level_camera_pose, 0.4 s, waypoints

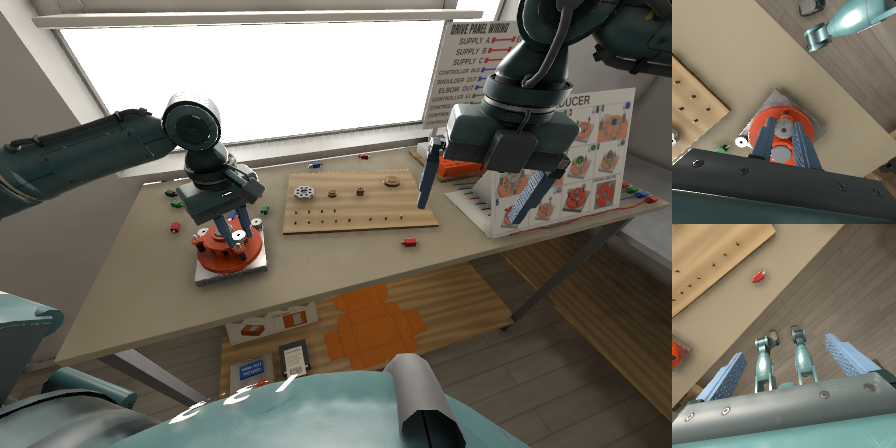R 181 209 260, 0 100 0, 97 0 -26, 110. L -182 326 318, 0 100 -1, -73 0 -68, 24. Base. Camera 428, 0 68 73, 100 0 0
R545552315500600500597500474110 L454581330500600499427500432024 B500500500

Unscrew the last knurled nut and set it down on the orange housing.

L456581330499600499401499489019
